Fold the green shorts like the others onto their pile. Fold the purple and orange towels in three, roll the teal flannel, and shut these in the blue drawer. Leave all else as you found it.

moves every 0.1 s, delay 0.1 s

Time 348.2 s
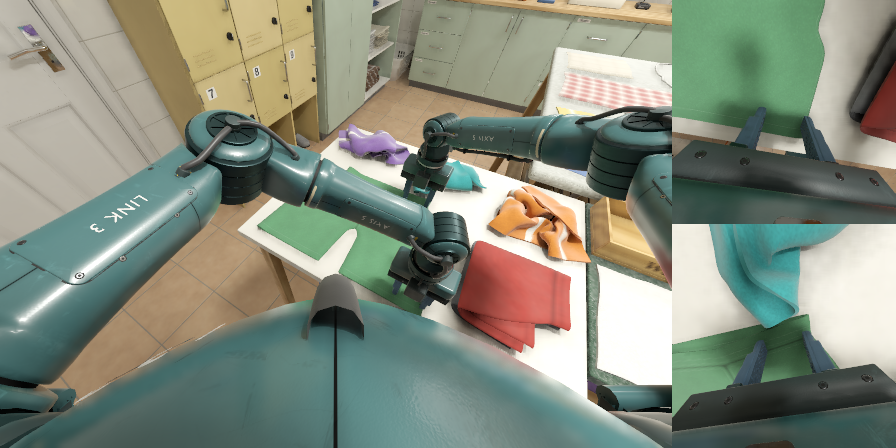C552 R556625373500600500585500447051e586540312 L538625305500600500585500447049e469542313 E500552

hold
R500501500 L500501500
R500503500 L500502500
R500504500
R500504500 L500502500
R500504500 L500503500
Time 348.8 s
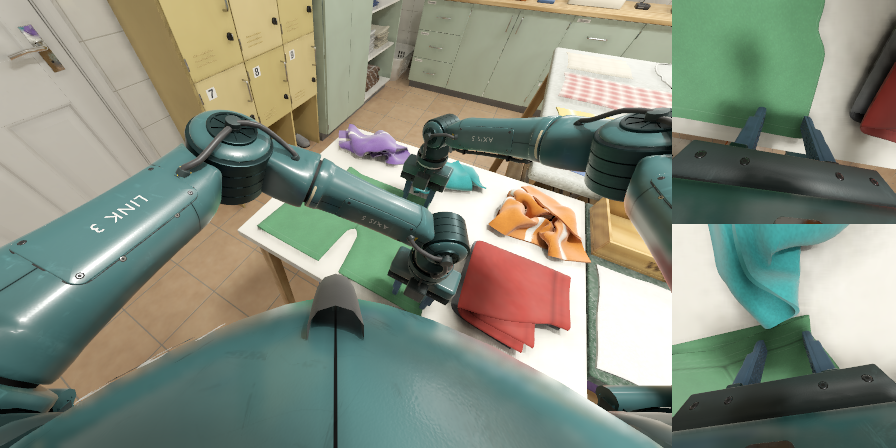C552 R556626373500600500585500447051e586540312 L538625305500600500585500447049e469542313 E500552

R500504500
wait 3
R500504500500499500490 L500503500499500500490
R500504500500499500490 L500503500499500500490
R500504500500500500490 L500503500500500500490
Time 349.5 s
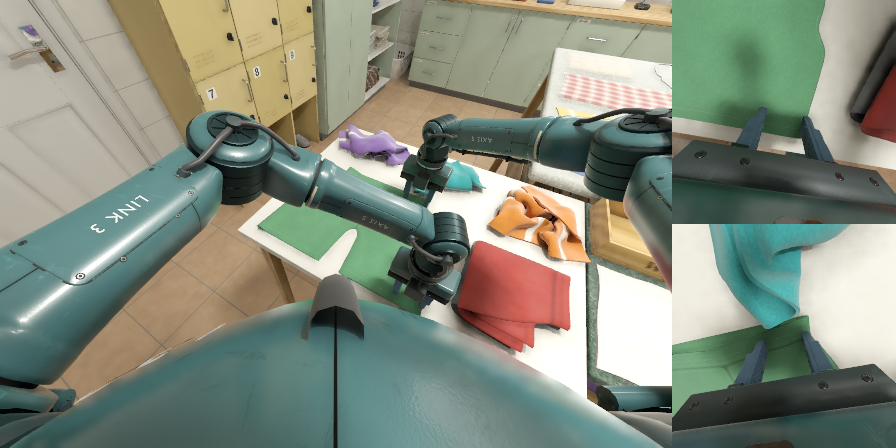C552 R556626374500600500585500447044e586540312 L538625306500600500585500447043e469542313 E500552

R501504499500500500490 L500502500500500500492
R501504499
L501503499
hold
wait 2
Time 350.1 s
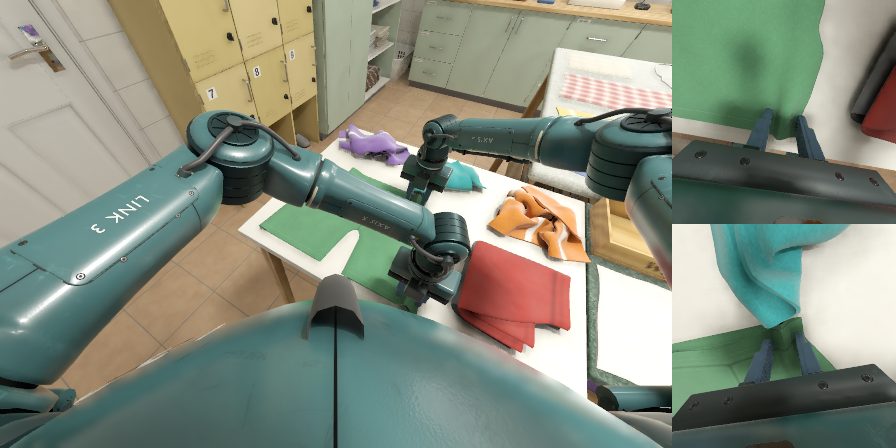C552 R556626373500600501585500447032e586540312 L538625306500600501585501447032e469542313 E500552

R501504500499500500503
hold
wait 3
R501504500500500500490 L500503499499500500490
R501504500500500500490 L500503499499500500490
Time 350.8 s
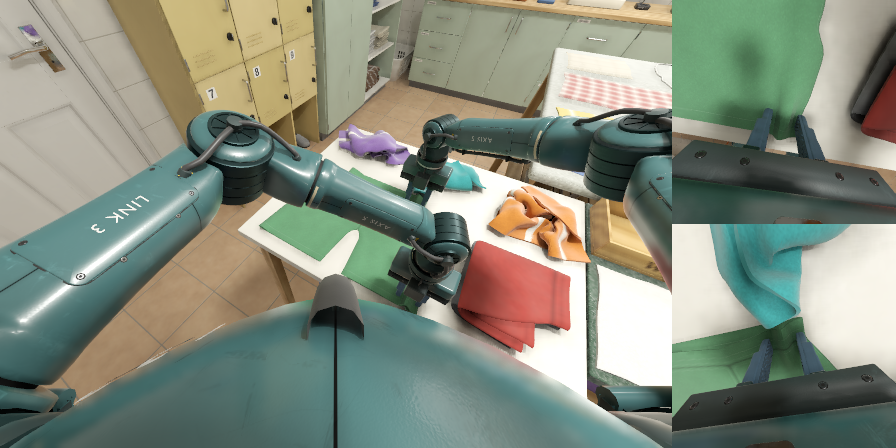C552 R556626374500600500585500447035e586540312 L538625306500600501585501447032e469542313 E500552

R501504500500500500490 L500503499499500500490
R501504499500500500490 L500503499499500500493
hold
R501504500
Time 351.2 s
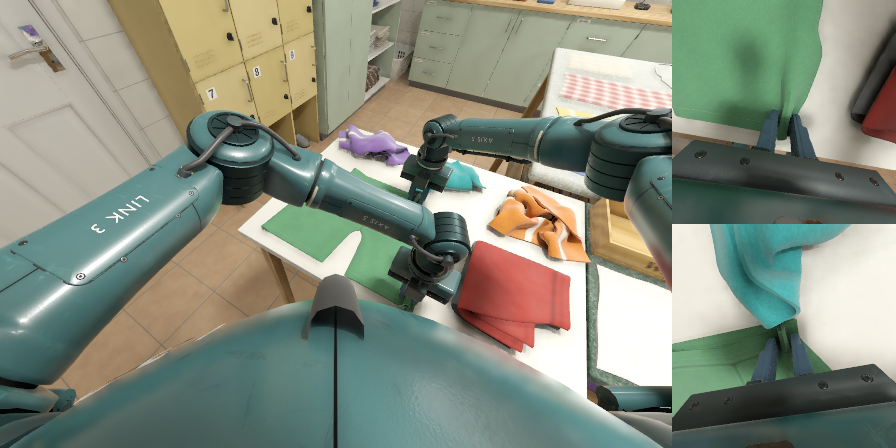C552 R556626373500600501585500447016e586540312 L538625306500600500585501447017e469542313 E500552

hold
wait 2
R501504500499500500503
hold
R501504500500500500500
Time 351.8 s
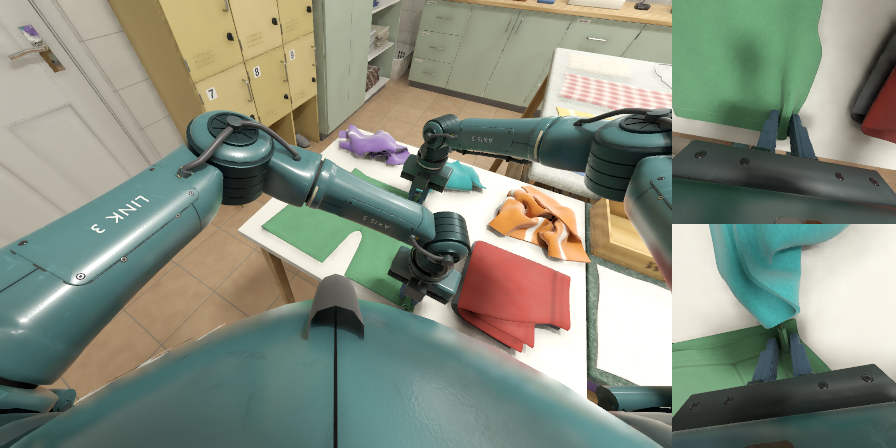C552 R556626373500600500585500447019e586540312 L538625306500600500585501447017e469542313 E500552

R500504500500500500497
hold
hold
hold
R501504500500500500492 L500503499500500500492
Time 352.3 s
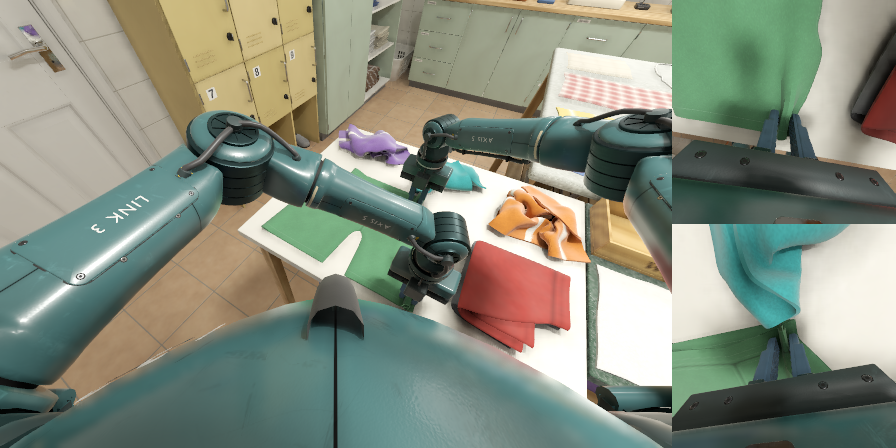C552 R556626373500600500585500447016e586540312 L538625306500600500585501447017e469542313 E500552

R501504500500500500492 L500503499500500500492
R501505500500500500495 L501503499499500500492
R501505499500500500495 L501503499499500500494
R502504499 L500503499499500500494
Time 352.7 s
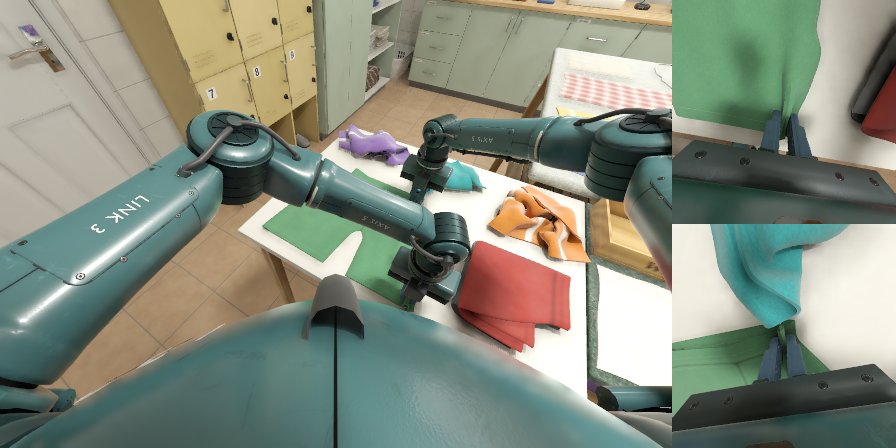C552 R556626374499600501585501447009e586540312 L538625306500600501585501447011e469542313 E500552

L500503500500500500495
R502505500499500499500 L500503500500500500495
L500503499500500500495
hold
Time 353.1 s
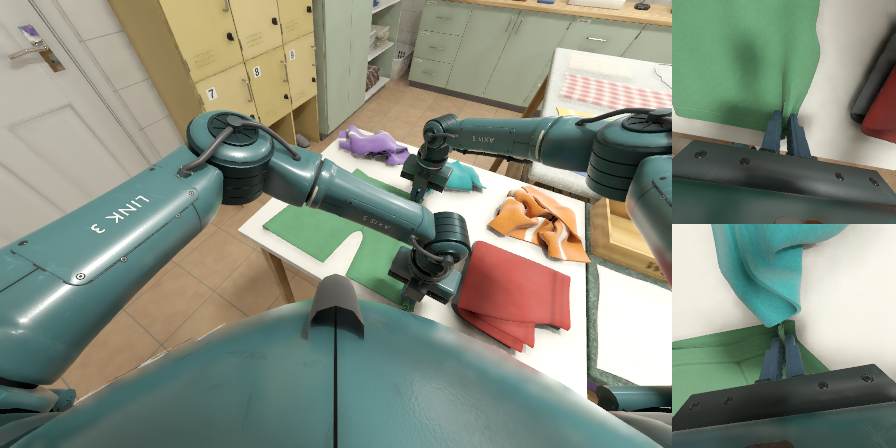C552 R556626374499600501585501447006e586540312 L538625306500600501585501447009e469542313 E500552

hold
R502504500
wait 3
R502502500 L499499500
R502500500 L498493501
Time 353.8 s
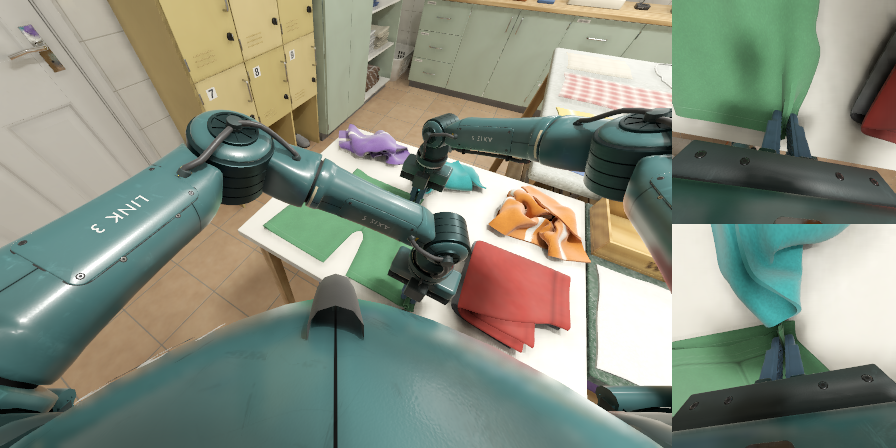C552 R556626374500600500585500447006e586540312 L538625306500600501585501447009e469542313 E500552

R501497500 L496486502499501500500
R500494501 L494480503
R499491501 L492476505
R499490502 L490475506
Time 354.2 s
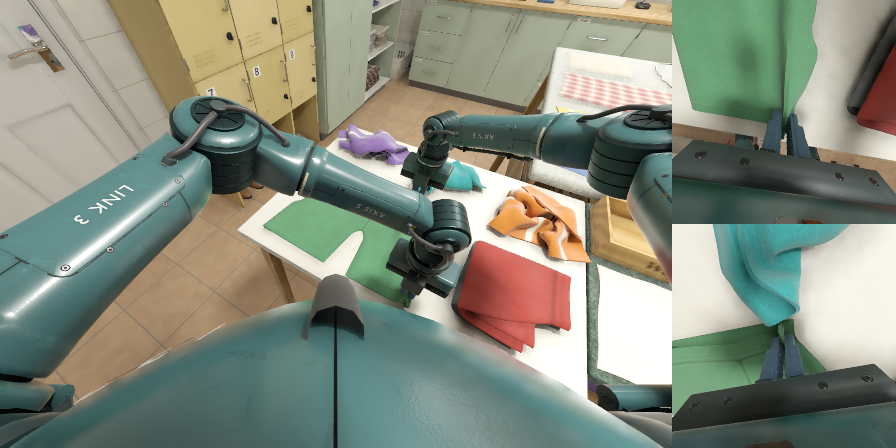C552 R556624373500600500585500447006e586539312 L536619306500600500585500447009e466538314 E500552

R498490502 L489476507
R498492502 L488477507
R497492501 L487479508
R497493502 L486481509
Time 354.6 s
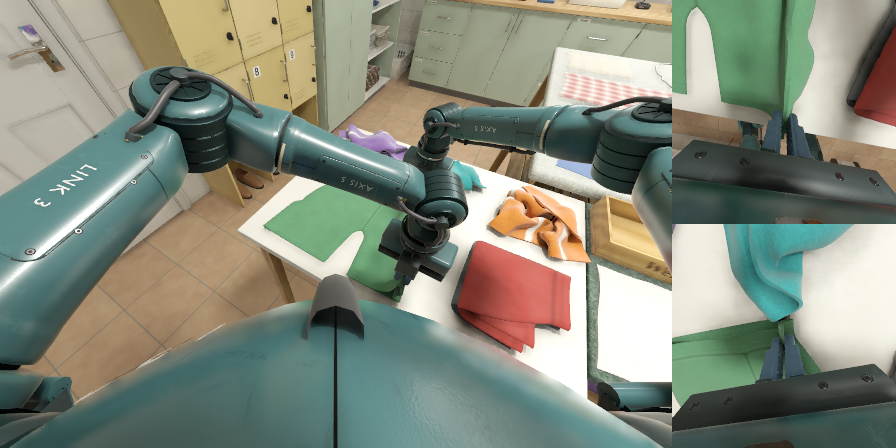C552 R555620374500600500585500447006e586538312 L531609309500600500585500447009e460532316 E500552

R497493502 L484482510
R497493502 L483482510
R496493502 L481483512
R496494502 L480484512
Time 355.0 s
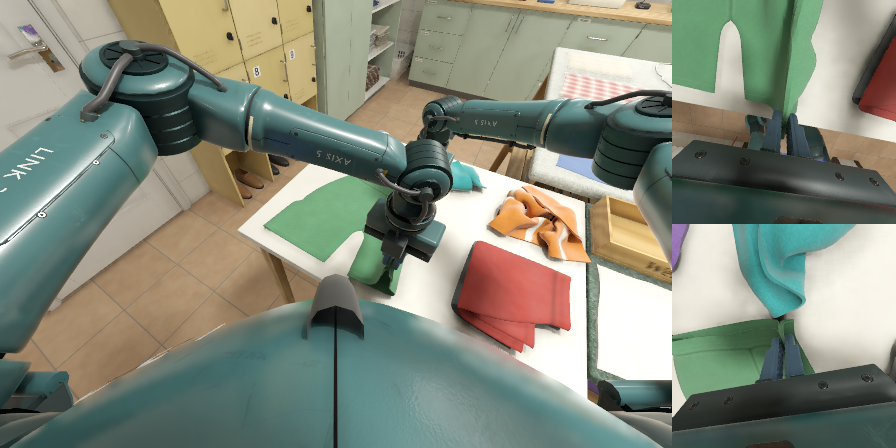C552 R554617375500600500585500447006e585536312 L524601313500600500585500447009e453527317 E500552

R496496503 L480486513
R497497503 L482489511
R498498502 L485492509
R499498501 L489494507
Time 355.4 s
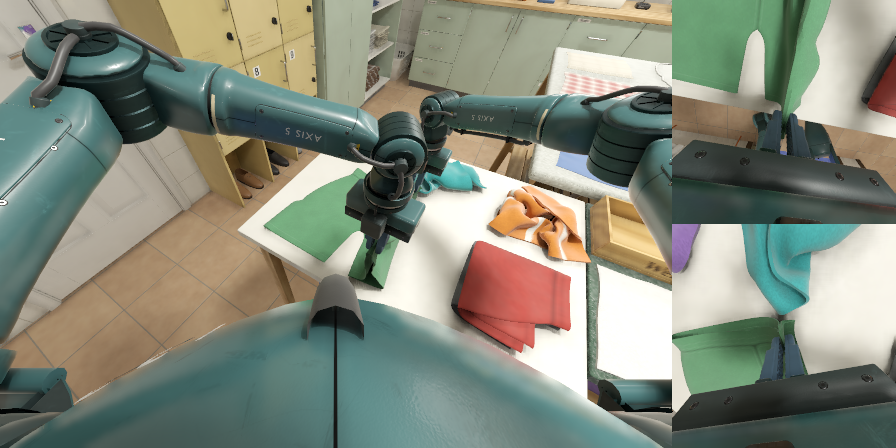C552 R552615376500600500585500447006e584535313 L516596318500600500585500447009e444524317 E500552

R499499501 L494497504
hold
hold
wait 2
B501502500
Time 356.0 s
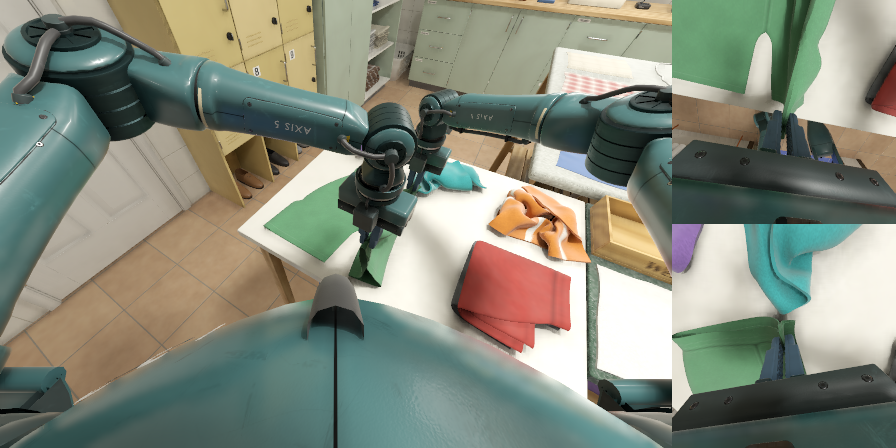C552 R552615376500600500585500447006e583535313 L514594320500600500585500447009e441523317 E500552

B505508500
B511517500
B516524500
B519530500
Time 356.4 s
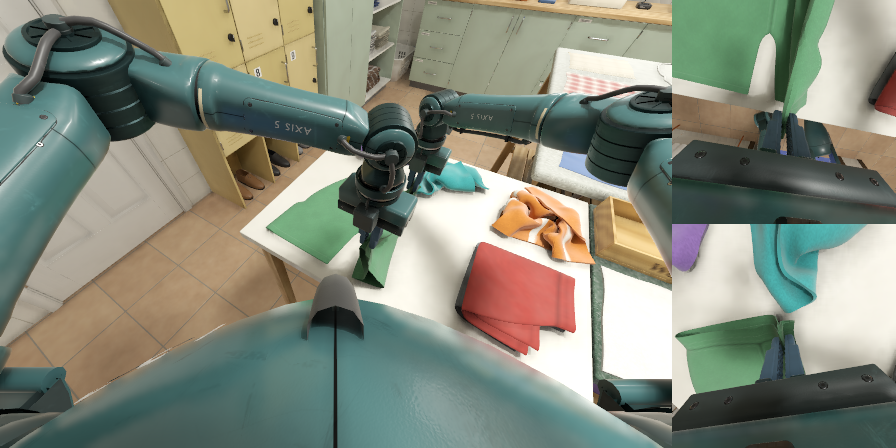C552 R552615376500600500585500447006e583535314 L514594320500600500585500447009e441523317 E500552

B521532500
B521532499
B519530499
B516525500
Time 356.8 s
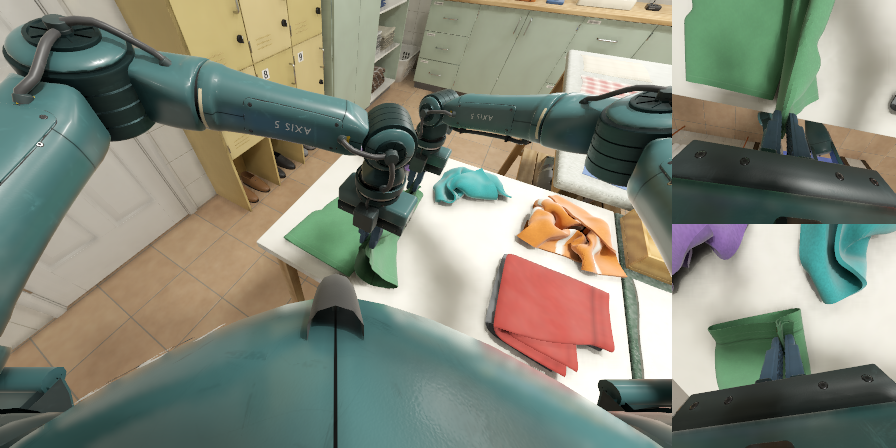C552 R552615376500600500585500447006e583535313 L514594320500600500585500447009e441523317 E500552

B512518500
B506510500
hold
hold
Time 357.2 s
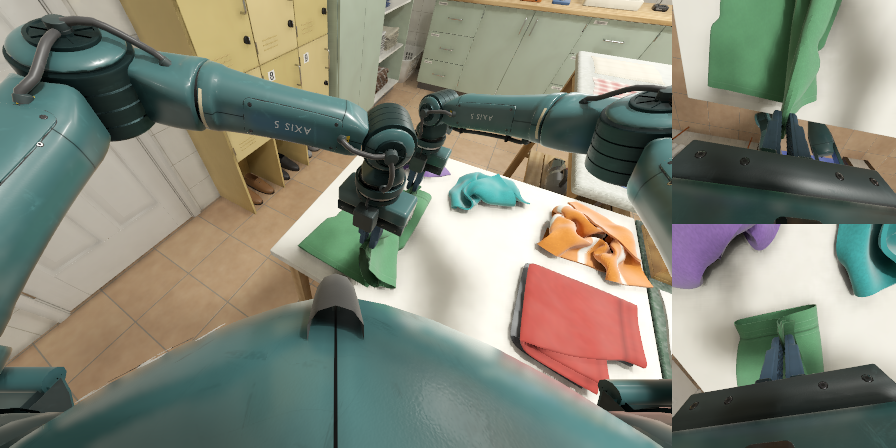C552 R552615376500600500585500447006e584535313 L514595320500600499585500447009e441523317 E500552

hold
hold
hold
hold
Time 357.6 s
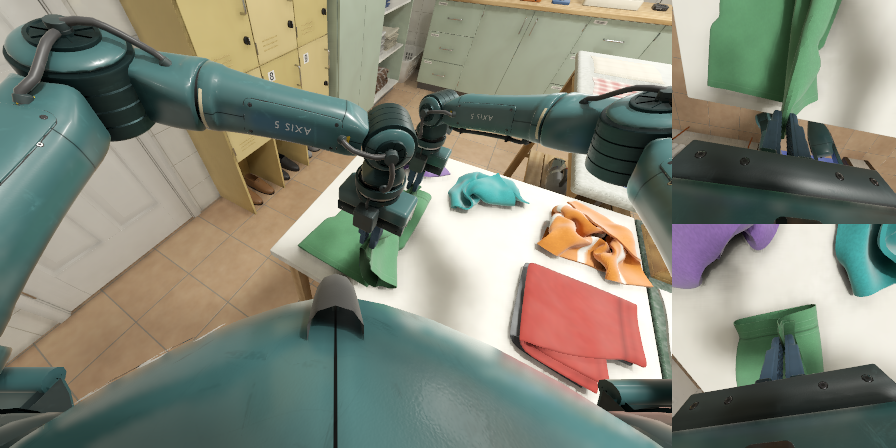C552 R552615376500600500585500447006e583535313 L514594320500600500585500447009e441523317 E500552

hold
hold
hold
R499500500 L497501502499500499500
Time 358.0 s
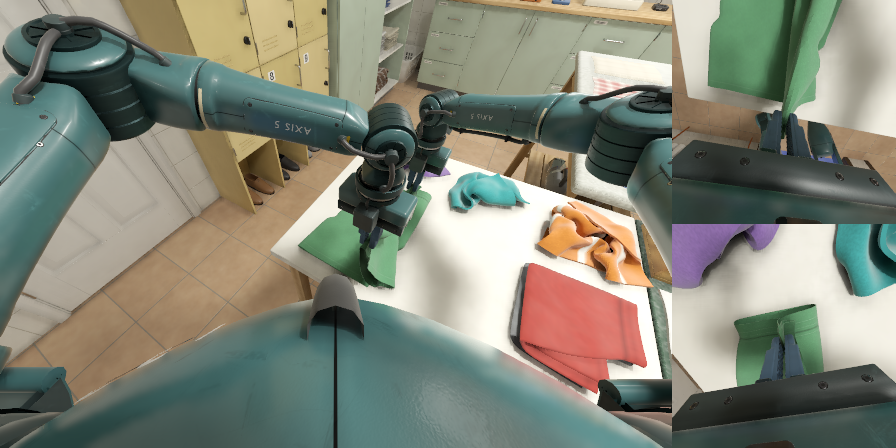C552 R552615376500600500585500447006e583535313 L514594320500600500585500447009e441523317 E500552

R499501501500500499500 L494503504499500498500
R497501502499500499500 L490506506498500497500
R497502502499500498500 L487508508498500496500
R496502502499500498500 L484510510497500495500
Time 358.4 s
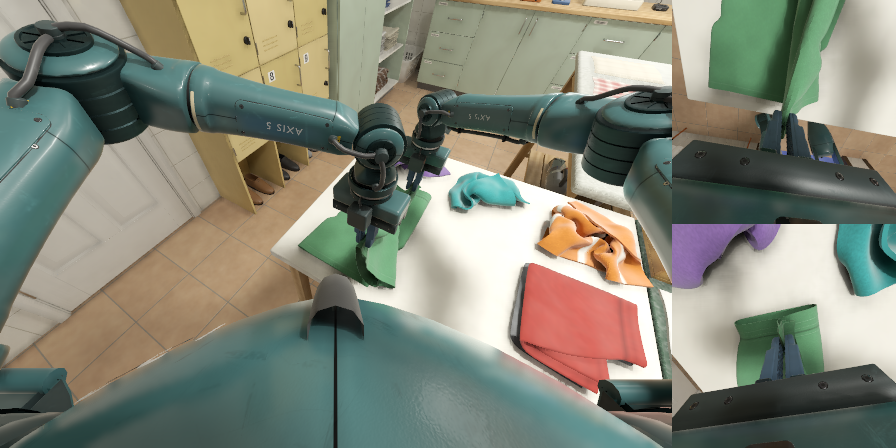C552 R551615377501600499585499447006e582536314 L512596321502600498585497447009e438524317 E500552

R496503503499500498500 L484511510497500495500
R496503503499499498500 L484512510497499495500
R497503503499499498500 L485513510497499495500
R497503503499500498500 L486513510497500495500
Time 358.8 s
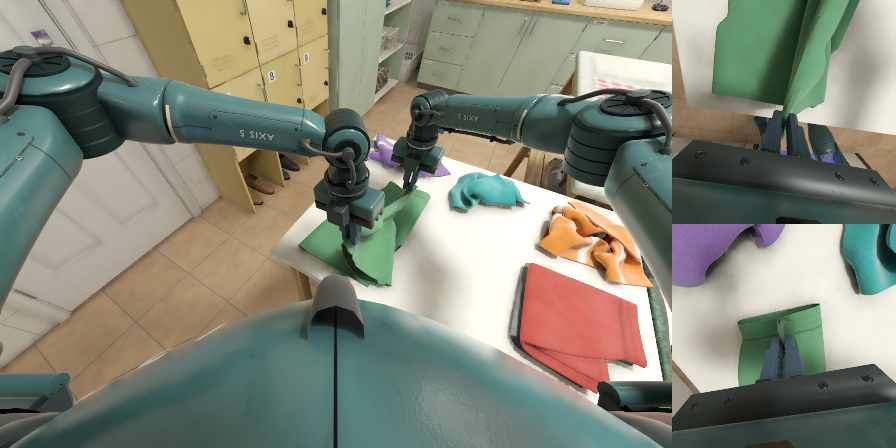C552 R550616378504600498585496447006e578537315 L505600325510599494584489447009e428529316 E500552

R496503502499500498500 L486513509497500495500
R497504502499500498500 L487514509496500494500
R497504502499500498500 L488515508496500493500
R497504502498500498500 L489516508496500493500
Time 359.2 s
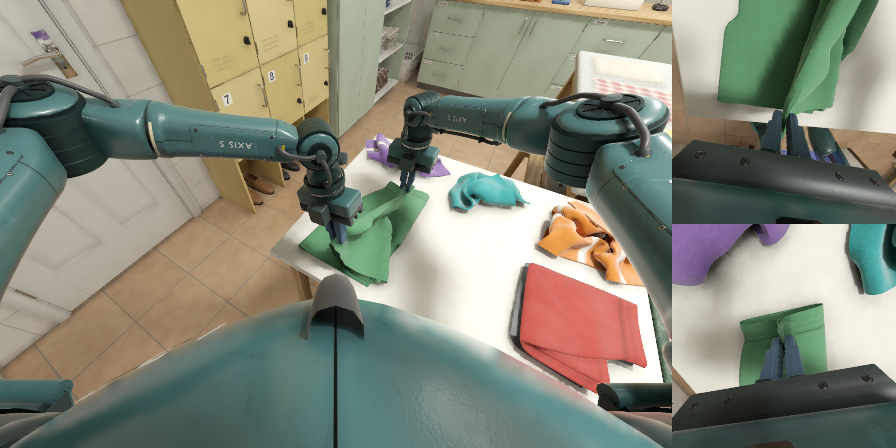C552 R549618379507600496585492447006e573539316 L500606329517598489583480448009e420535315 E500552

R497504502498500498500 L489517508496500493500
R498505502499500498500 L490518507495500493500
R498505502499500498500 L491518507495500493500
R498505502499500498500 L492518506496500493500
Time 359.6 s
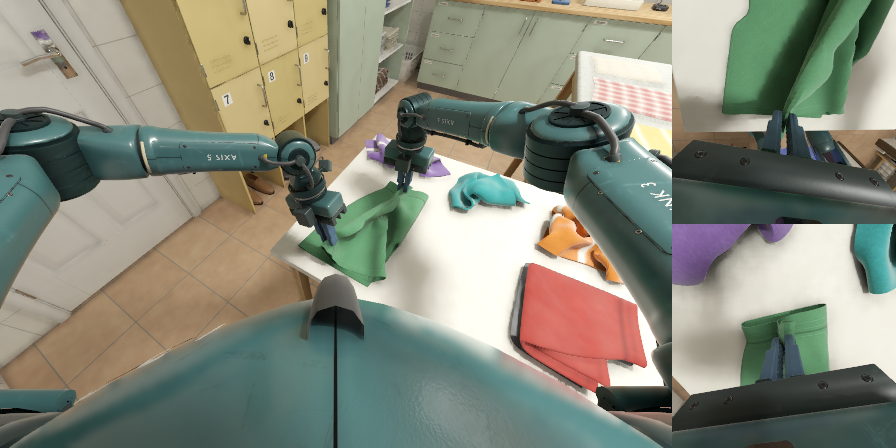C552 R548619379510599494584489447006e568541317 L495613332527595483580468450009e414542312 E500552

R498504502499500498500 L493516505497499494500
R499503502 L495513504497499495500
R500502501500500499500 L497509503498500497500
L498506501
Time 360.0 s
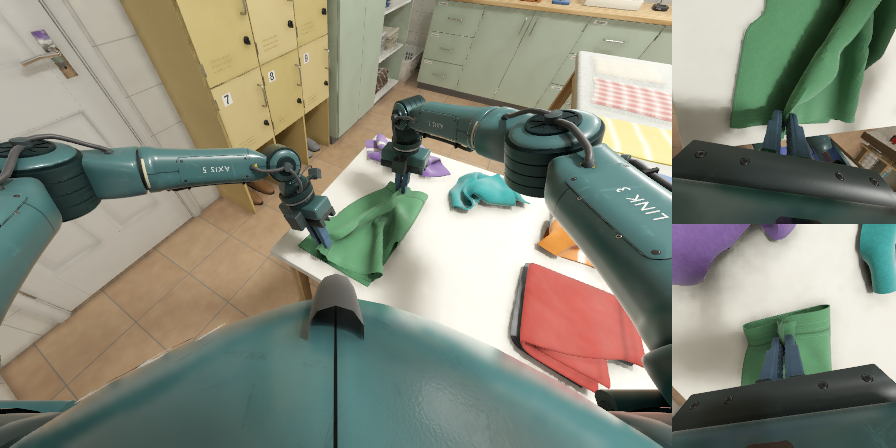C552 R547621380512599492584486447006e563543317 L492620335536591478577458452008e411549310 E500552

hold
L500500500500500500500
hold
L500500500
hold
R500500501500500500529 L500500500500500500526
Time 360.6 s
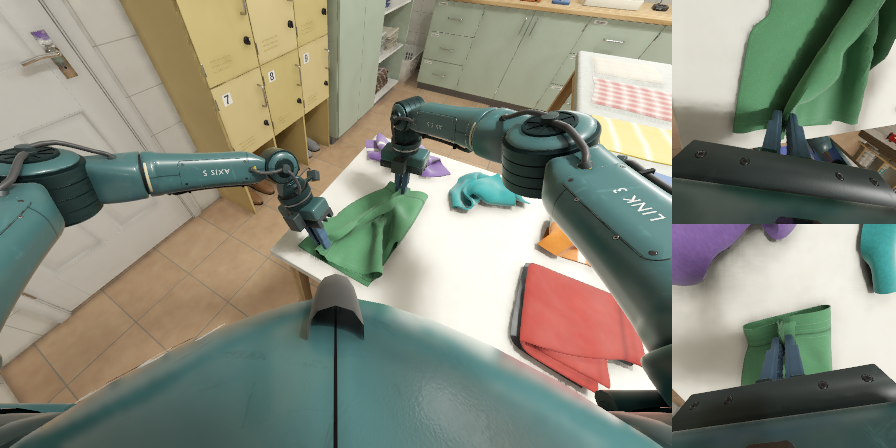C552 R547621380512599492584485447006e563544317 L492621335537590477577457452008e410550309 E500552

hold
R500501500
hold
hold
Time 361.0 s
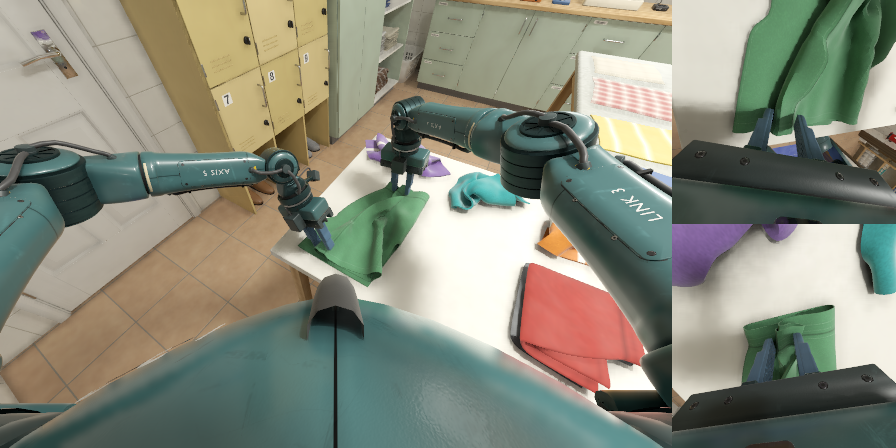C552 R547622380512599492584485447032e562544317 L492621335537590477577457452034e410550309 E500552

L500500500
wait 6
R496500502501500502500 L497500502500500501500
R492499505503500504500 L493500504501500502500
R488499508504500507500 L489500507503500504500
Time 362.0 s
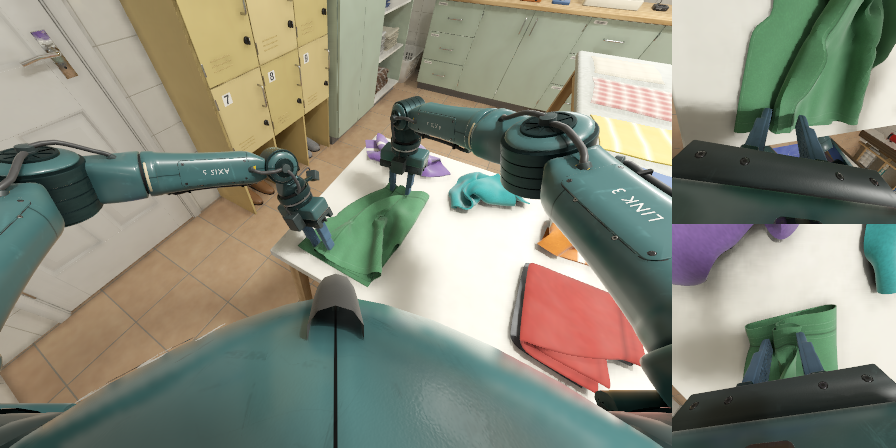C552 R546622381511599493584487447035e563544317 L491621335536591477577458452034e410550309 E500552

R485498510506499510500 L486499509504500505500
R483498511507499512500 L482498511504500506500
R482495511508500512500 L480497513504500507500e497486501
R482490510507500512500 L477493514505500509500
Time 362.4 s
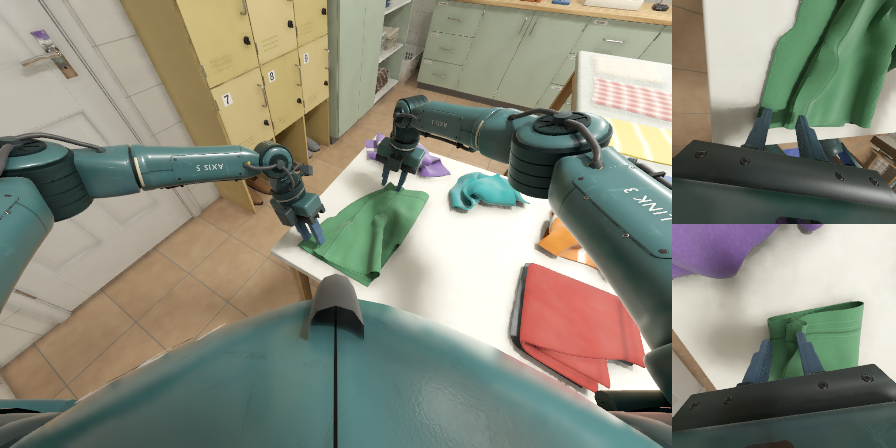C552 R539621385496600502585504448035e565544317 L485621339529594482580466450034e409547309 E500552

R482483509507500511500 L476487515506500510500
R486476507506500509500 L476482514506500510500
R489472503504500507500 L477479513506500509500
R495472498 L480479511504500507500
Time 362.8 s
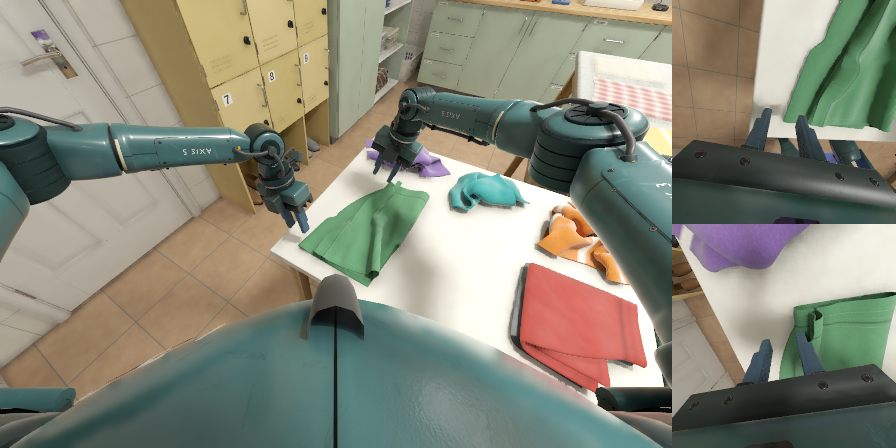C552 R533613388482598511583521449035e571541316 L475615345516598490583481448034e407540310 E500552

R501476494499500499500 L482480510503500505500
R506477491498500497500 L484481509502500504500
R510478488498500496500 L484481508502500504500
R515479484498500496500 L486482506502500503500
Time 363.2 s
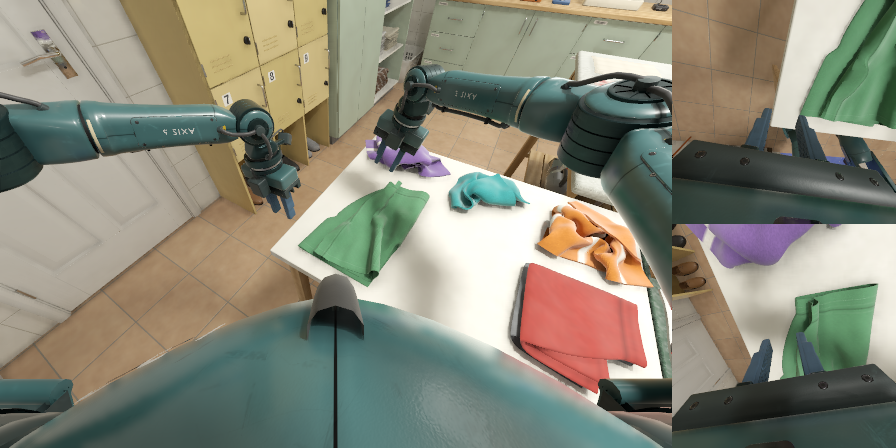C552 R533602386483598511583520448035e576534315 L467606349509599494584489448034e405534308 E500552

R518480482497500497500 L487482506502500503500
R522480479497500497500 L487483505502500504500
R526481476498500497500 L488483504502500504500
R528484475498500497500e529481484 L491484502502500503500
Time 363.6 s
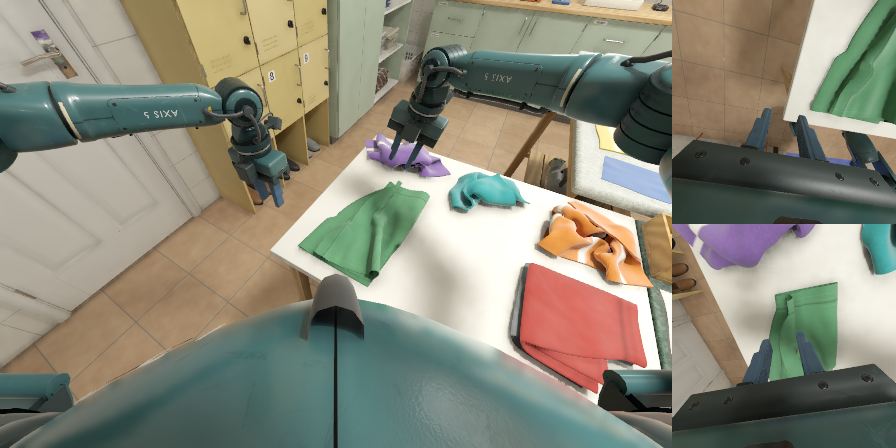C552 R541594378488599508584515448035e585527312 L462599352504600498585495447034e402530307 E500552

R528487476498500497500e526484484 L494486501501500503500
R524490480498500498500e523491485 L496490501501500502500
R519493484498500498500 L497493500
R510496491 L498496500501500501500
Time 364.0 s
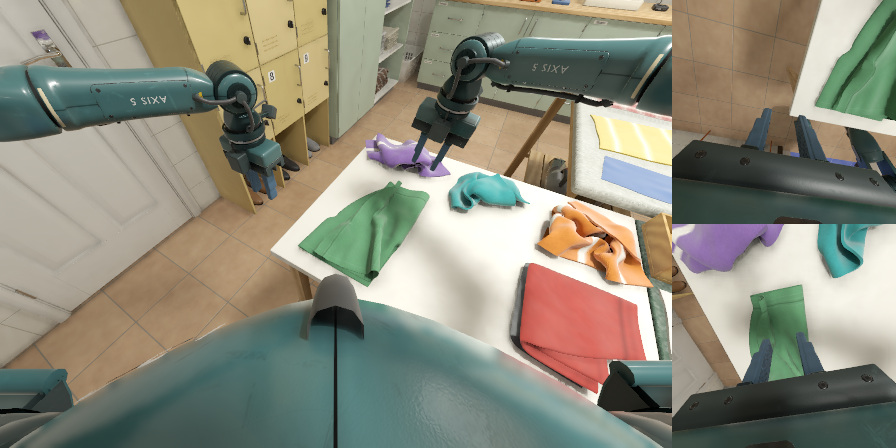C552 R552589368491599506584511448035e597521305 L459594352501600500585499447034e401526306 E500552

L499499500
R500500500
hold
L502500499500500500495
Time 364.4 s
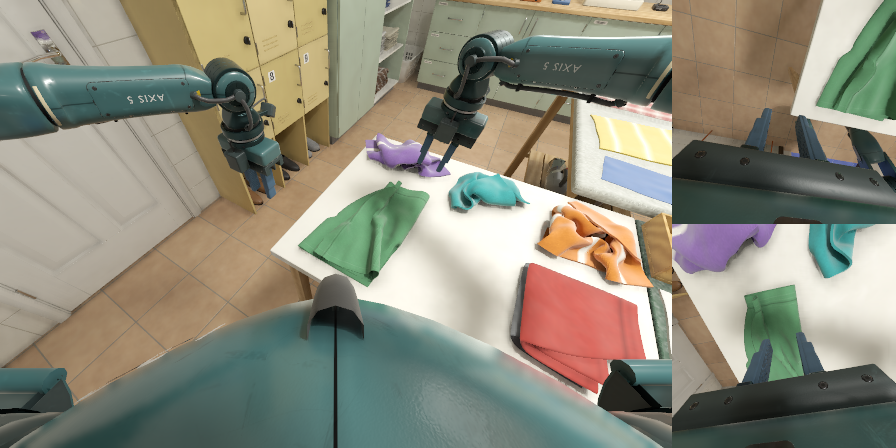C552 R553588367492600505585510447035e599521303 L459593352500600500585500447034e401526306 E500552

L507501497
L514503493
L523507489
L530509486
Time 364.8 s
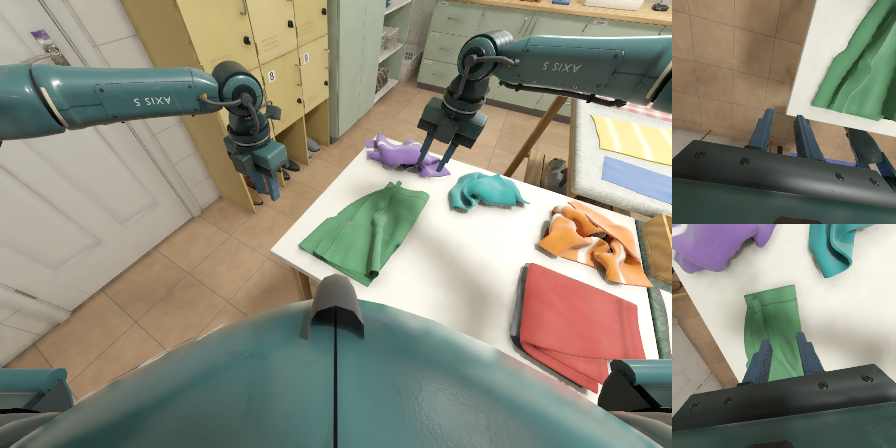C552 R553588367492600505585510447035e599521304 L463594350500600500585500447029e402526307 E500552

L534513484e521501511
L536516484
L536519485
L535522486
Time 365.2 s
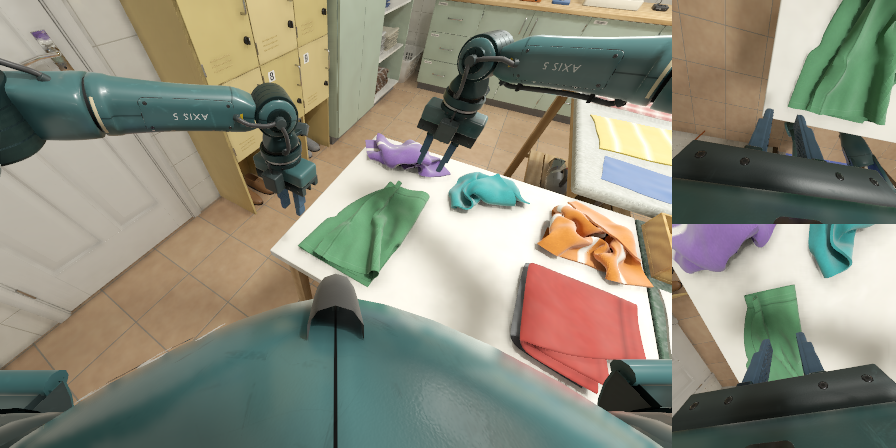C552 R553588367492600505585510447035e599521304 L477600344500600500585500447029e410527311 E500552

L533523488
L531524489499500500500
L527525491
L523526493
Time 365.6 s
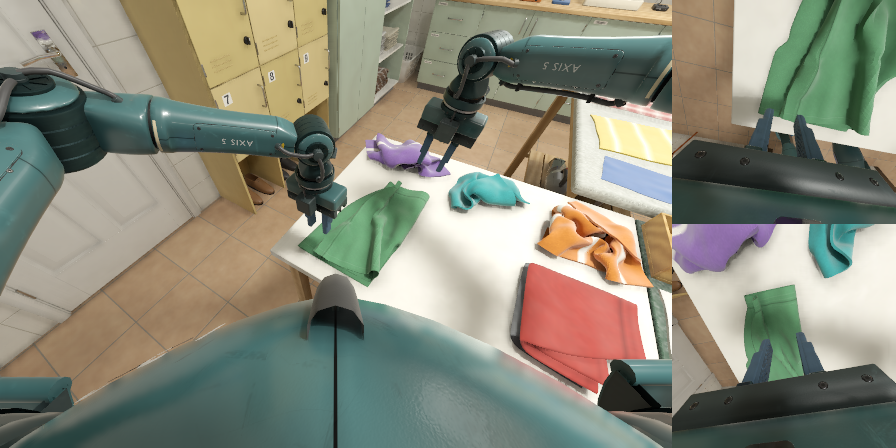C552 R553588367492600505585510447035e599521304 L491609339500600499585500447029e422532315 E500552

L517522496
L512517497
L506509499
hold
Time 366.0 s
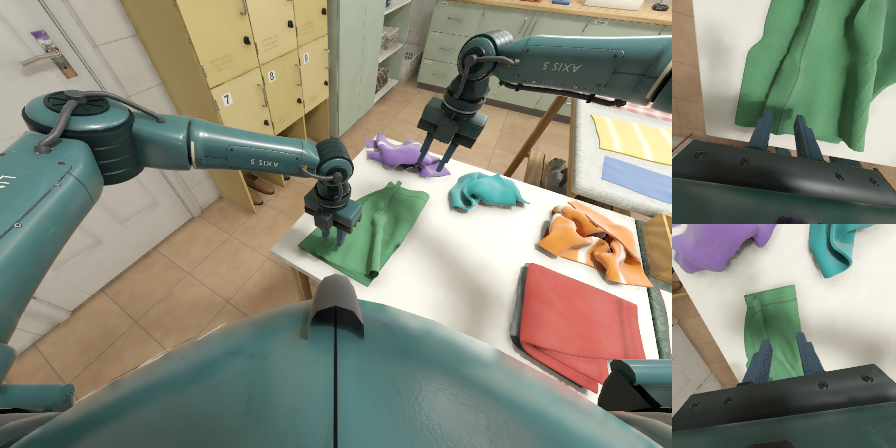C552 R553588367492600505585510447035e599521304 L497618337500600499585500447029e429538317 E500552

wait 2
L500500500
L500503500
L500505500
L500505500
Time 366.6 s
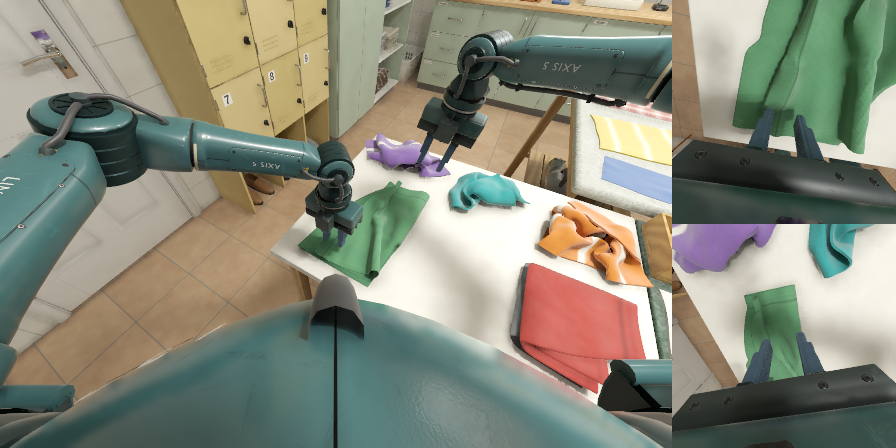C552 R553588367492600505585510447035e599521304 L497619337500600499585500447029e430539317 E500552

L500504500
L500505500
L500505500500500499500
L499505500
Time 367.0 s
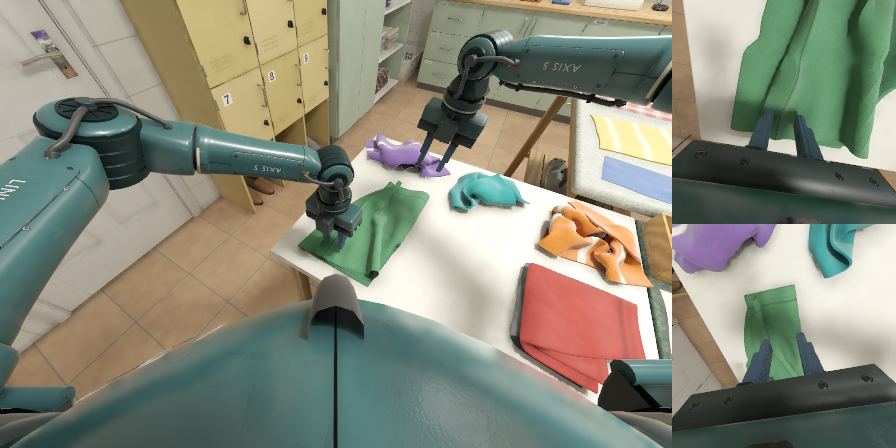C552 R553588367492600505585510447035e599521304 L497621337500600499585500447029e430540317 E500552

L499505500
L500505500
L500505500
L500505500501500500500
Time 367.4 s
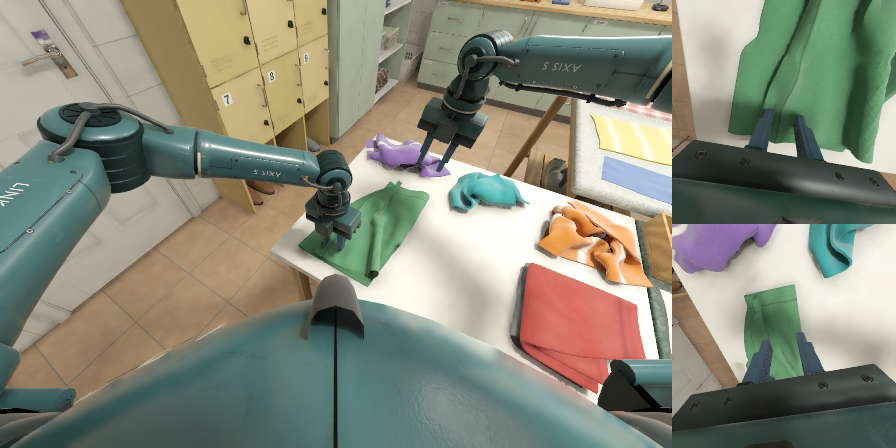C552 R553588367492600505585510447035e599521304 L497623337501600499585499447029e430541317 E500552

L500505500
L500505500
L499505500
L500500500
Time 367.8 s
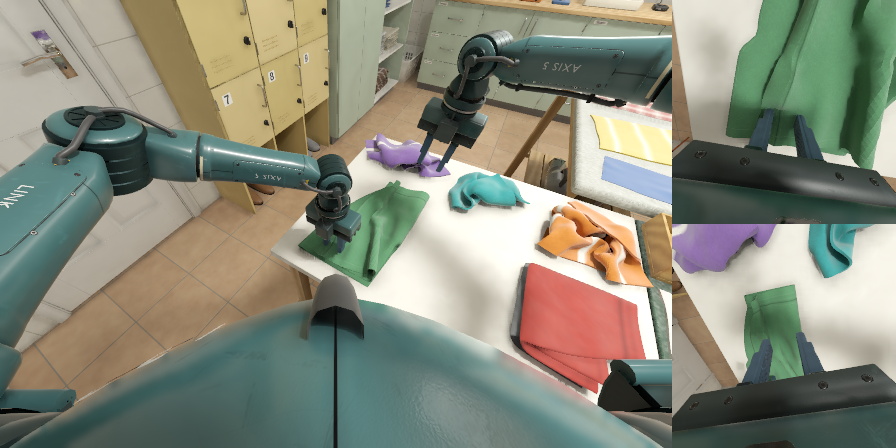C552 R553588367492600505585510447035e599521304 L497625337501600500585500447029e430542317 E500552

hold
hold
hold
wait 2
L500500500500500500490
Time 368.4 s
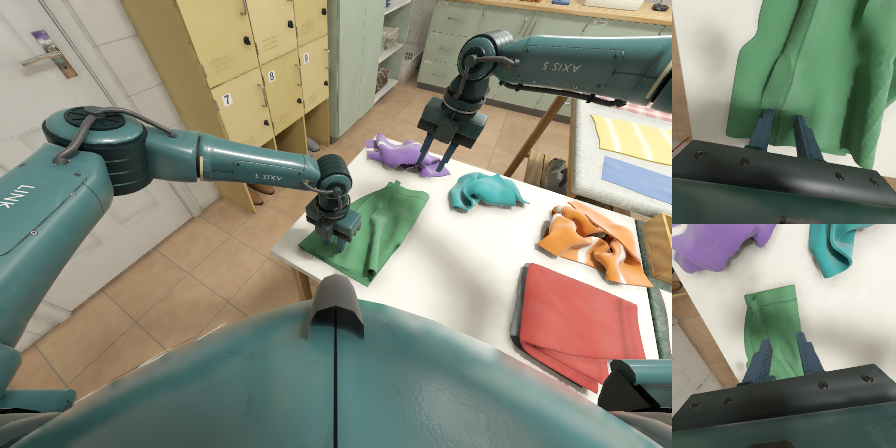C552 R553588367492600505585510447035e599521304 L497624337501600500585500447029e430542317 E500552

L501501499500500500490
L501501499500500500490
L502502499
L502501498
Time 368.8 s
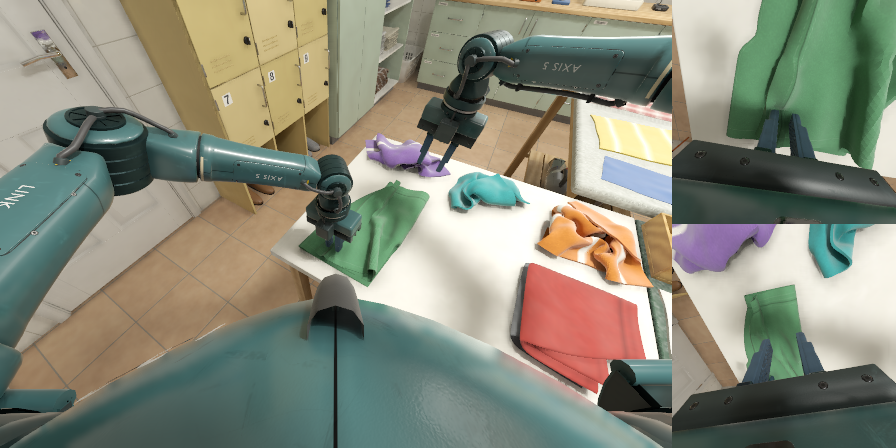C552 R553588367492600505585510447035e599521304 L497624337500600500585500447016e430542317 E500552

L502501498
hold
hold
hold
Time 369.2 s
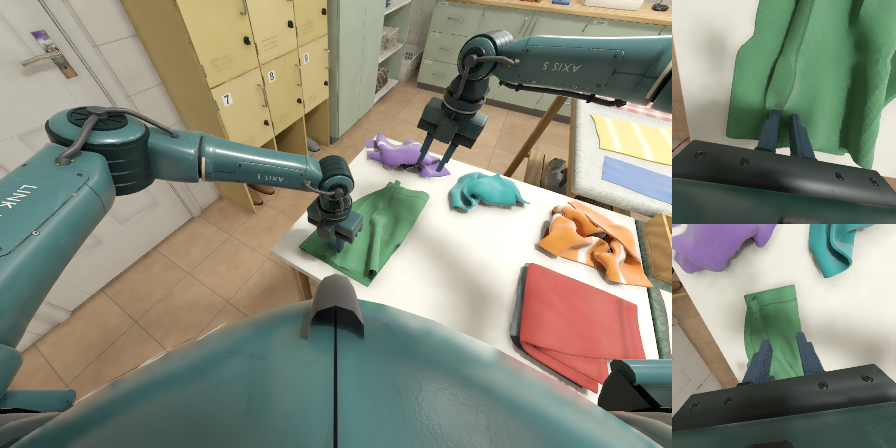C552 R553588367492600505585510447035e599521304 L498625337500600500585500447016e431542317 E500552

L501501500500500500492
L501501500500500500492
L502502499500500500492
L502501498
L502501498500500500495
